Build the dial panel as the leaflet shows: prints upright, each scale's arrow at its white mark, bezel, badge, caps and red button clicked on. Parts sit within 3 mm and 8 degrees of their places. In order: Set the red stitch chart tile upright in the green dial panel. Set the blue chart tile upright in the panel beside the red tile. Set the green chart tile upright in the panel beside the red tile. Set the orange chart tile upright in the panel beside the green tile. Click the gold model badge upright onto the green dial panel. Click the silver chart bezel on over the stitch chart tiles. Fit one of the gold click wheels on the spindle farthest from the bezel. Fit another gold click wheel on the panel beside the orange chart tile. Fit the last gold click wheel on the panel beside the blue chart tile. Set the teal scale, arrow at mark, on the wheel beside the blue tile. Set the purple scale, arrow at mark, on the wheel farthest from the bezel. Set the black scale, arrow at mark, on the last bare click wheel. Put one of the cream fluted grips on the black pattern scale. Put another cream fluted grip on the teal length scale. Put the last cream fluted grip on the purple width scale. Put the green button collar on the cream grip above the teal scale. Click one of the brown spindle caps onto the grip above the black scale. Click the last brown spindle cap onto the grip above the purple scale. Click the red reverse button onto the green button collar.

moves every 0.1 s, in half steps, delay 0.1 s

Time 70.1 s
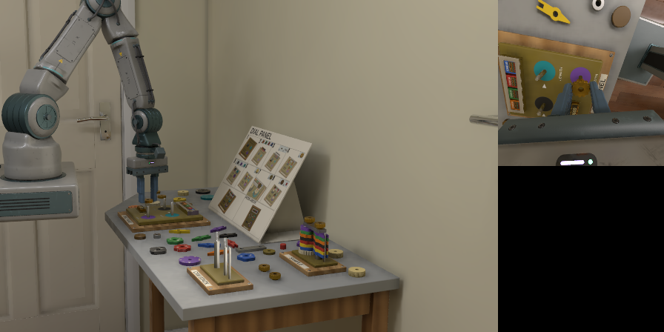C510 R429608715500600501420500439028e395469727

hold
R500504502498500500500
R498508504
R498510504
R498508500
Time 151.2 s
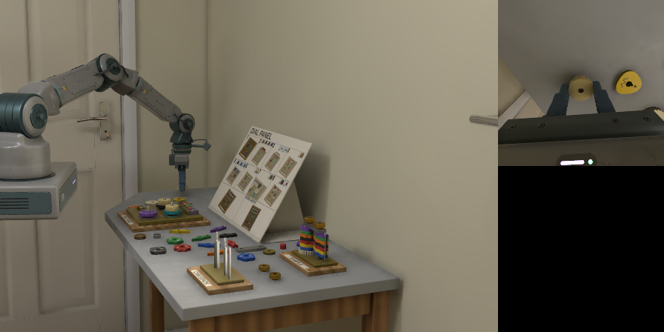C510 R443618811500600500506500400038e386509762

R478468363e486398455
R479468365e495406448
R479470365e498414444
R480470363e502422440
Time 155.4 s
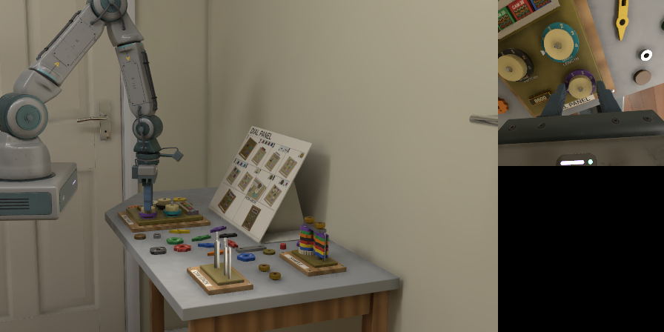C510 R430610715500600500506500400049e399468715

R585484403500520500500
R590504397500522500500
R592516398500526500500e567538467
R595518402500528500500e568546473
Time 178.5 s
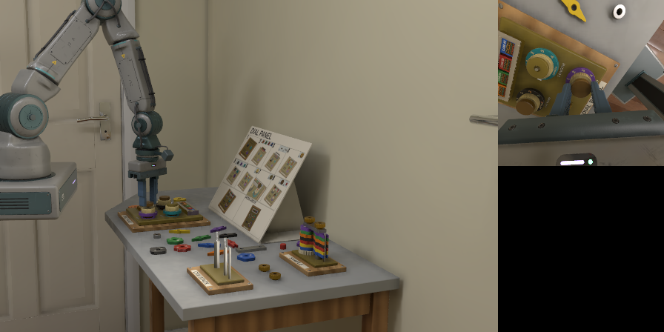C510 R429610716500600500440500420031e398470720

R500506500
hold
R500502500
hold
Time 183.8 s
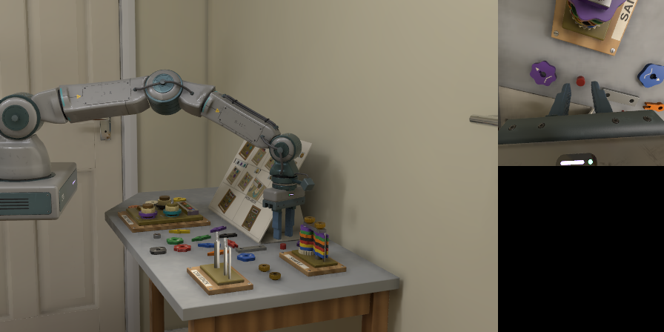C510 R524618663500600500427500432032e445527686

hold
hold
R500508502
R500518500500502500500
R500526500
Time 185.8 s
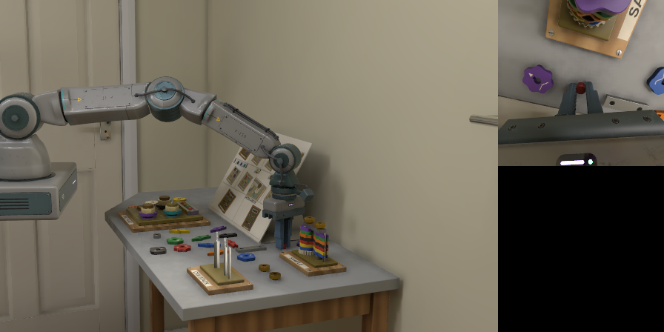C510 R524622663500600500426500432015e445528687

R454398499500498500500
R416428504500496500500
R383476516
R370508543500496502500
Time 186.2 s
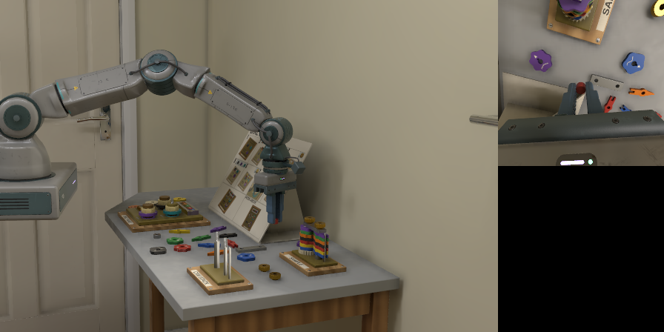C510 R512607664501600500427501431015e438505695

R378506570500496502500
R389500593500494502500e441430572
R398496605498494502500e437438573
R402492608498494500500e432442567
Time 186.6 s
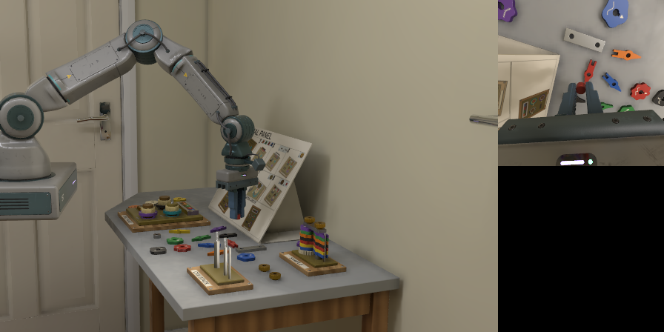C510 R488607678501600500430501429015e426490708

R402488606500496500500e430446559
R400484604500496502500
R400484604500496502500
R402484604500496502500
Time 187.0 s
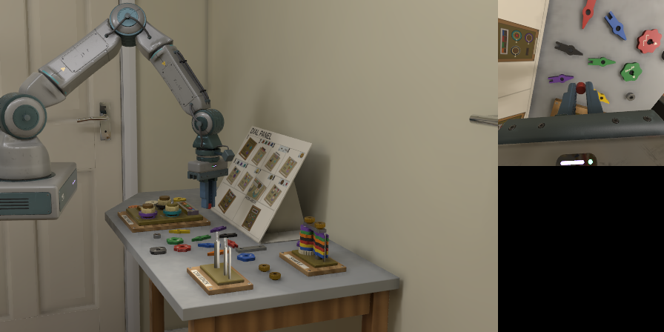C510 R468605699500600500432500427015e411479719

R403486600500496500500
R414494587500496500500
R429504571
R454516547
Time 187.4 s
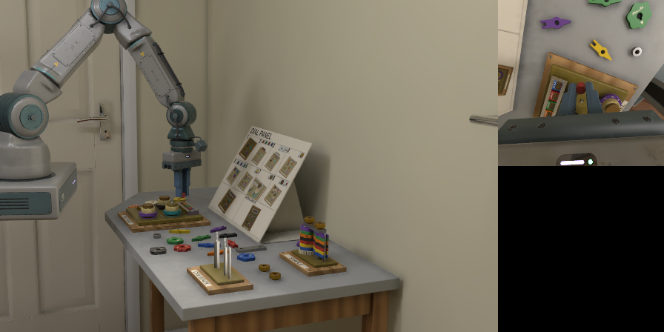C510 R450603718501600499434500425015e397473726

R476522524
R493516509
hold
hold
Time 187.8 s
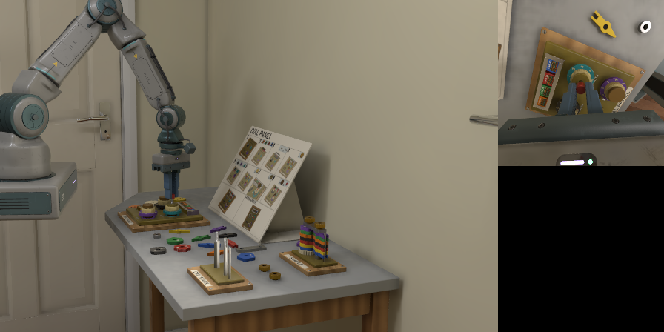C510 R445606723500600500434500425015e397474728

hold
R502504498
R502508498
R502510498
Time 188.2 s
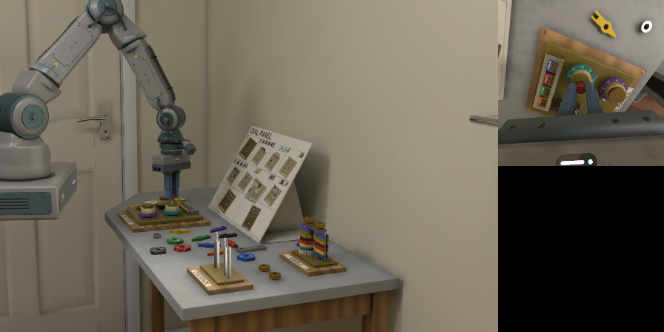C510 R445607723500600500434500425015e398474728

R500508500
R500508500
R500508498
R500508498
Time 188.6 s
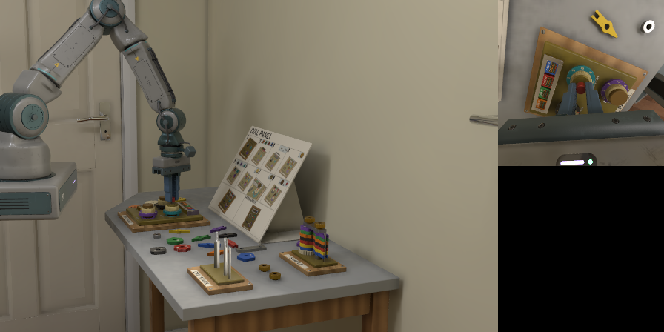C510 R445609723500600500434500425015e399475728

R500506500
hold
hold
R500508500
R500514500
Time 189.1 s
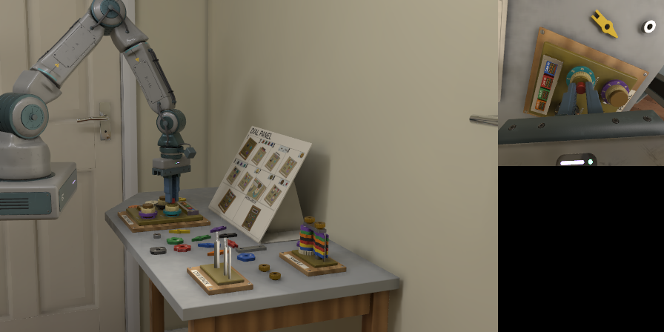C510 R445609723500600500434500425015e399476728

R500518500
R500522500
hold
hold
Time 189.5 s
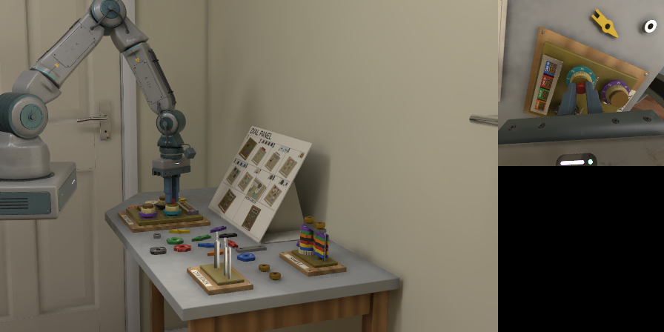C510 R445609723501600500434500425015e400476728

R502514500
R502508500
R502504500
R502500500
hold
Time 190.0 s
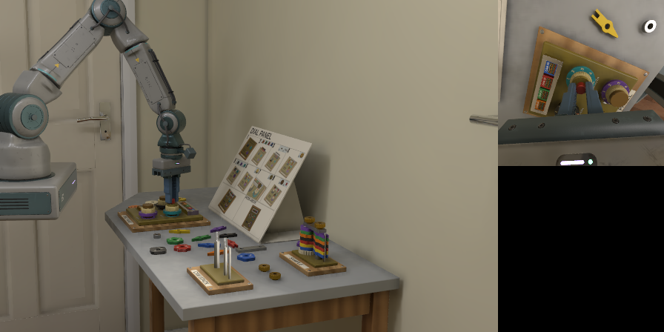C510 R445609723500600500434500425015e399476728

R502498500
hold
hold
R502498500500500500510
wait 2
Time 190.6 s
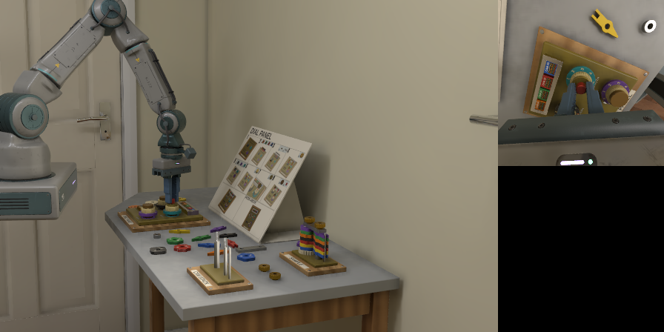C510 R446609723500600500434500425025e399476728

hold
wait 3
R498480500
R492460505500500500540
R474438525502500500540e438464504
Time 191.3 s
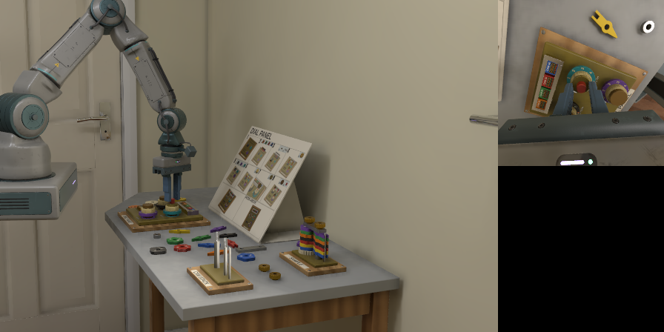C510 R445605723500600500434500425039e396473728

R456430545500500500540e416458506
R449432553500500500540e414460503
R454444547500500500531
R469462533
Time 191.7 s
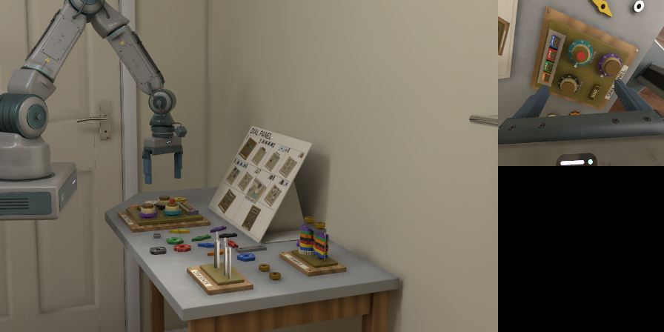C510 R436592732500600500434500425110e381466728

R480476520
R491490509
R498496502
hold
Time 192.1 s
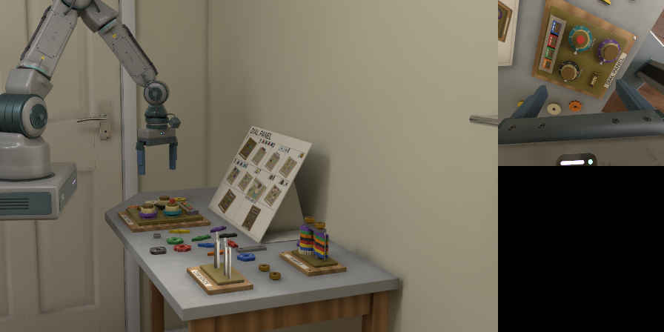C510 R434589735500600500434500425110e377464727

hold
hold
hold
hold
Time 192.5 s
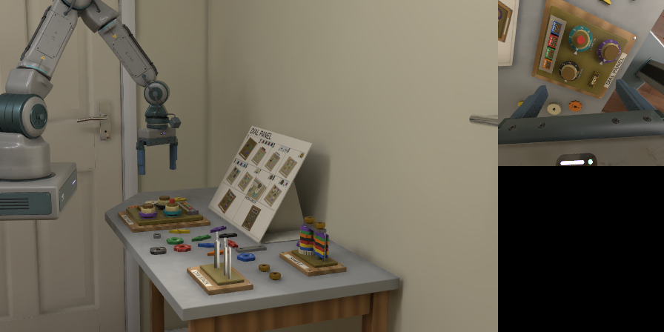C510 R434589735500600500434500425110e377464727

hold
hold
hold
hold
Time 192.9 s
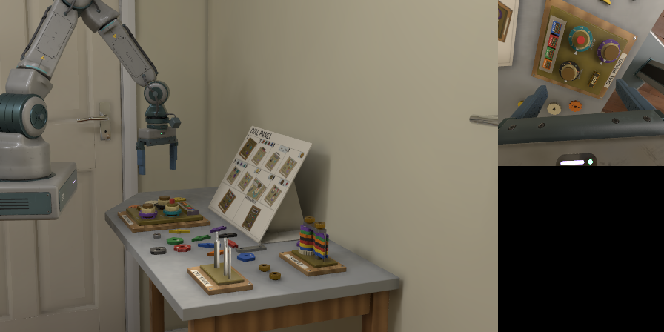C510 R434589735500600500434500425110e377464727

done
